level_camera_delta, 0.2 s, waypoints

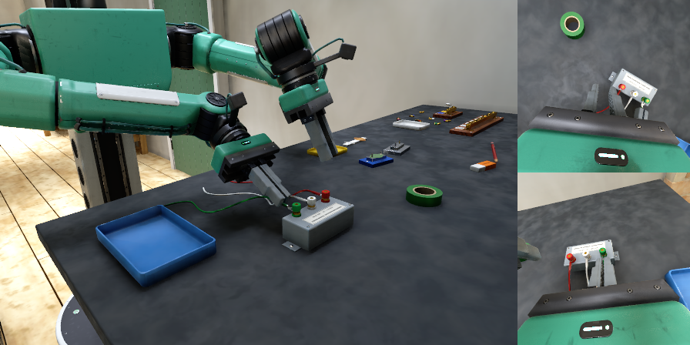R 24 241 532, 57 52 -63, -74 1 -67, 3. L 113 190 603, 36 92 -19, -48 1 -88, 20. Camera 301, -1 35 94, 100 4 0

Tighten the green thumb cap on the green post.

R501500498500500500497 L500500500
